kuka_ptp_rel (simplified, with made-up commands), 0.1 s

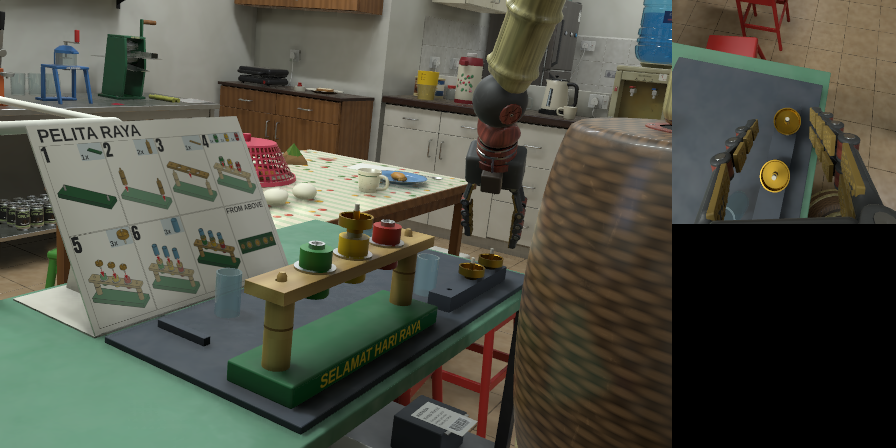R joints 36 14 83 56 -95 17 -57, 485 -432 115, 19 -50 -85, -93 -36 0, 67. Torso joints 425. Camera -76 680 410, 62 -75 -25, -75 -65 9

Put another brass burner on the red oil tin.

PTP_REL {A1 0.39, A2 0.39, A3 -0.20, A4 -0.29, A5 -0.14, A6 -0.18, A7 -0.22}
